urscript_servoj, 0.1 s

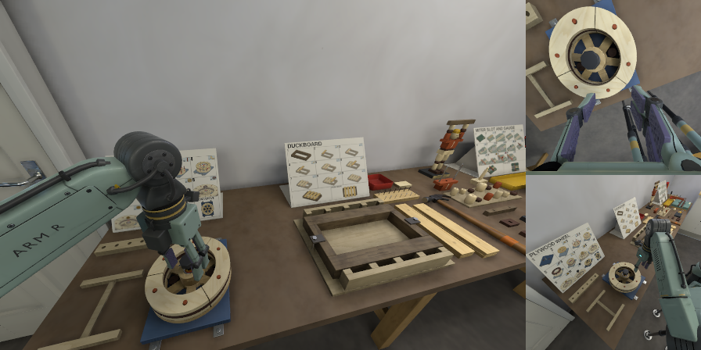R joints -86 104 54 128 -125 -107 151, 509 92 185, 0 0 -100, -40 -92 0, 58. Torso joints 579. Base. Camera 244 -19 534, 85 -19 -49, -21 -98 0
servoj([-1.5044, 1.8220, 0.9465, 2.2360, -2.1773, -1.8654, 2.6440])
rq_move(133)
set_torso([0.579])
set_base([0.000, 0.000, 0.0000])

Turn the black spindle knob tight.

servoj([-1.5654, 1.8120, 0.8802, 2.3396, -2.2583, -1.8540, 2.5848])
